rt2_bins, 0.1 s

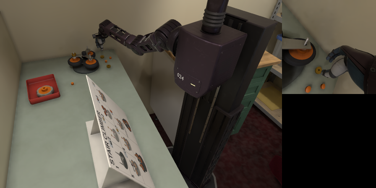R 80 -772 80, 1 1 -100, -9 -100 -1, 33, tips 13 17 105, 20 62 105, 5 63 105, -8 34 55, -18 33 50. Base. Camera 629 371 746, -47 -60 -65, -80 61 2

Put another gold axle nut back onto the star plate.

0 128 128 120 128 128 128 150 128 128 128 128 128 128 128 128 128 128 128 128 128 128 128 128 128 128
